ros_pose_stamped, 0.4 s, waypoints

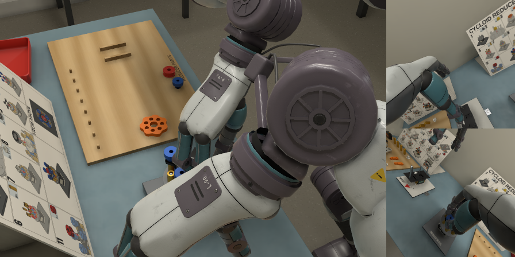R 600 60 934, 1 0 -100, 93 37 1, 13, tips 22 40 153, 34 72 154, 9 74 153. L 734 276 1048, 0 0 -100, -100 0 0, 119, tips 22 14 152, 30 -130 154, 6 -130 154. Camera 824 529 1538, -27 -65 -72, -93 37 1
right_pose: {position: {x: 0.6000, y: 0.0601, z: 0.9339}, orientation: {x: 0.562, y: 0.827, z: 0.002, w: 0.004}}
right_gripper: {position: 0.0132}
right_thumb: {thumb_x: 0.0216, thumb_y: 0.0397, thumb_z: 0.1526}
right_index: {index_x: 0.0335, index_y: 0.0721, index_z: 0.1542}
right_middle: {middle_x: 0.0089, middle_y: 0.0745, middle_z: 0.1532}
left_pose: {position: {x: 0.7335, y: 0.2760, z: 1.0475}, orientation: {x: -0.707, y: 0.707, z: 0.000, w: 0.000}}
left_gripper: {position: 0.1190}
left_thumb: {thumb_x: 0.0216, thumb_y: 0.0136, thumb_z: 0.1519}
left_index: {index_x: 0.0299, index_y: -0.1296, index_z: 0.1536}
left_middle: {middle_x: 0.0058, middle_y: -0.1301, middle_z: 0.1545}

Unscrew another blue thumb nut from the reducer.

right_pose: {position: {x: 0.6000, y: 0.0587, z: 0.9301}, orientation: {x: 0.449, y: 0.894, z: -0.003, w: 0.001}}
right_gripper: {position: 0.0000}
right_thumb: {thumb_x: 0.0237, thumb_y: 0.0617, thumb_z: 0.1452}
right_index: {index_x: 0.0317, index_y: 0.0618, index_z: 0.1509}
right_middle: {middle_x: 0.0080, middle_y: 0.0658, middle_z: 0.1499}
left_pose: {position: {x: 0.7344, y: 0.2756, z: 1.0470}, orientation: {x: -0.707, y: 0.707, z: 0.000, w: 0.000}}
